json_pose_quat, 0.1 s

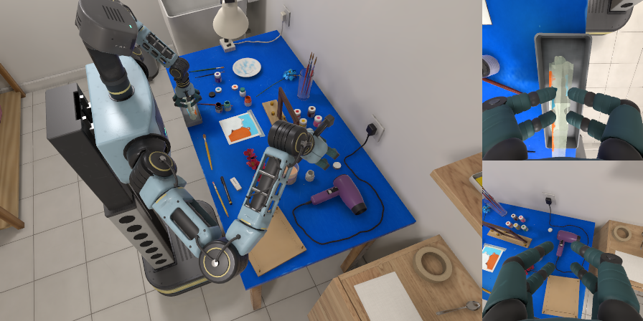R 519 -299 441, 62 17 -77, 26 -96 -1, 24, tips 19 -20 131, 19 20 131, -19 20 131, -19 -20 131. L 248 397 53, 0 0 -100, -100 1 0, 13, tips 19 14 109, 19 -16 110, -19 -16 109, -19 13 109. Base. Camera 161 -730 1185, 15 54 -83, 94 -34 -5
{"right": {"position": [0.519, -0.299, 0.441], "rotation": [0.049, -0.932, -0.123, -0.337], "gripper": 0.024, "thumb": [0.019, -0.020, 0.131], "index": [0.019, 0.020, 0.131], "middle": [-0.019, 0.020, 0.131], "ring": [-0.019, -0.020, 0.131]}, "left": {"position": [0.248, 0.397, 0.053], "rotation": [0.000, -0.702, 0.712, 0.003], "gripper": 0.013, "thumb": [0.019, 0.014, 0.109], "index": [0.019, -0.016, 0.110], "middle": [-0.019, -0.016, 0.109], "ring": [-0.019, 0.013, 0.109]}, "base": [0.000, 0.000, 0.000]}

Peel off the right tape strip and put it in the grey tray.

{"right": {"middle": [-0.019, 0.019, 0.131]}, "left": {"position": [0.247, 0.397, 0.034], "rotation": [0.001, -0.703, 0.711, 0.002], "gripper": 0.000, "thumb": [0.019, 0.011, 0.108], "index": [0.019, -0.011, 0.107], "middle": [-0.019, -0.015, 0.108], "ring": [-0.019, 0.009, 0.106]}}
